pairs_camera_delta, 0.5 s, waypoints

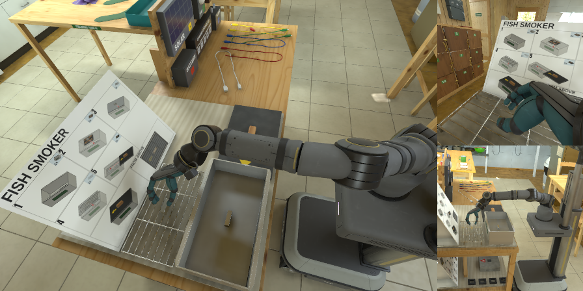R -150 147 594, -11 95 28, -96 -17 20, 25, tips 13 20 104, 20 58 105, 5 58 105. Base. Camera 655, -6 -58 -81

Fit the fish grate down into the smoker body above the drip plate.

position x=-1 y=+23 z=+34 rotation rx=+1.2 ry=+0.2 rz=-0.1 grip=-1 thumb thumb_x=+0 thumb_y=+0 thumb_z=+0 middle middle_x=+0 middle_y=+0 middle_z=+0 | base forward=+0 left=+0 turn_left=+0.0
